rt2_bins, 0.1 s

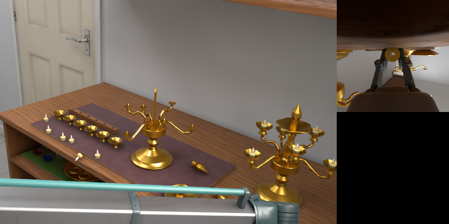R 902 -388 19, 36 79 -50, -91 41 0, 23. Base. Camera 54 -784 721, 72 56 -41, 64 -77 7

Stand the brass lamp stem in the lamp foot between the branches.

0 128 128 140 128 128 128 254 128 128 128
